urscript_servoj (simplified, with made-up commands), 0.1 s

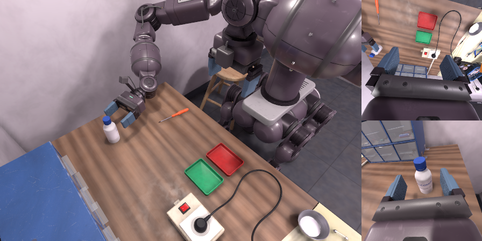R joints 80 68 -68 104 149 45 110, 829 -212 809, 97 22 -12, 22 -98 0, 77. L joints 132 66 -70 114 -71 98 -101, 628 100 1063, 0 0 -100, 0 100 0, 94. Torso joints 87. Camera 995 356 1405, -42 -51 -75, -76 64 -2
right: servoj([1.3987, 1.1813, -1.1891, 1.8088, 2.5999, 0.7914, 1.9234])
right: rq_move(46)
left: servoj([2.3054, 1.1540, -1.2155, 1.9830, -1.2374, 1.7060, -1.7564])
left: rq_move(0)
set_torso([0.087])

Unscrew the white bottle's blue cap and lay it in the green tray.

right: servoj([1.3904, 1.1013, -1.1788, 1.6806, 2.5437, 0.7376, 1.9544])
right: rq_move(74)
left: servoj([2.3064, 1.1542, -1.2148, 1.9835, -1.2368, 1.7066, -1.7558])
